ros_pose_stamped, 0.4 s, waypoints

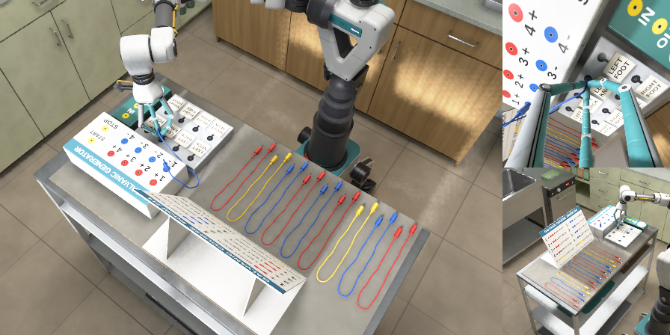R 645 -257 91, 5 12 -99, -99 -11 -7, 4, tips 0 -9 200, 8 5 200, -7 4 200. Base. Camera 1078 501 1157, -41 -36 -84, -67 74 1
pose: {position: {x: 0.6454, y: -0.2570, z: 0.0912}, orientation: {x: -0.743, y: 0.666, z: 0.019, w: 0.061}}
gripper: {position: 0.0045}
thumb: {thumb_x: 0.0000, thumb_y: -0.0086, thumb_z: 0.2001}
index: {index_x: 0.0080, index_y: 0.0051, index_z: 0.1999}
middle: {middle_x: -0.0066, middle_y: 0.0043, middle_z: 0.1999}
base: {forward: 0.0000, left: 0.0000, turn_left: 0.000}

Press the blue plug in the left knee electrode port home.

pose: {position: {x: 0.6460, y: -0.2568, z: 0.0898}, orientation: {x: -0.743, y: 0.666, z: 0.019, w: 0.061}}
gripper: {position: 0.0006}
thumb: {thumb_x: 0.0000, thumb_y: -0.0037, thumb_z: 0.1978}
index: {index_x: 0.0010, index_y: 0.0011, index_z: 0.1969}
middle: {middle_x: -0.0003, middle_y: -0.0007, middle_z: 0.1966}
